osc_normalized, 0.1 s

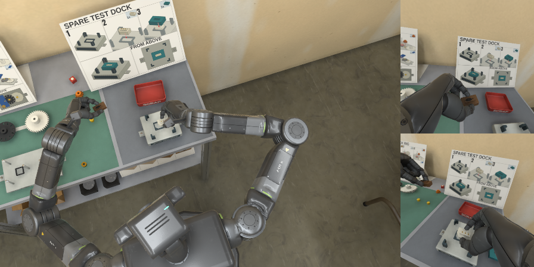R 489 -87 122, 2 48 -88, 100 -1 2, 9, tips 16 30 124, 16 63 125, 7 45 63, -10 43 56, -22 42 51. L 592 122 177, 16 -69 -71, -98 -21 -1, 9, tips 15 -31 124, 15 -64 125, 6 -45 63, -10 -43 56, -22 -42 51. Base. Camera 0 -53 1304, 32 -11 -94, -33 -94 0

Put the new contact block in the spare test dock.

[0.027, 0.016, -0.079, -0.013, 0.002, -0.003, 1.00, 0.000, 0.000, 0.000, 0.000, 0.000, 0.000, 0.000, 0.000, 0.000, 0.000, 0.000, 0.000, 0.000, 0.000, 0.000, 0.000, 0.000, 0.000, 0.000, 0.000, 0.000, 1.00, 0.000, 0.000, 0.000, 0.000, 0.000, 0.000, 0.000, 0.000, 0.000, 0.000, 0.000, 0.000, 0.000, 0.000, 0.000, 0.000, 0.000, 0.000]
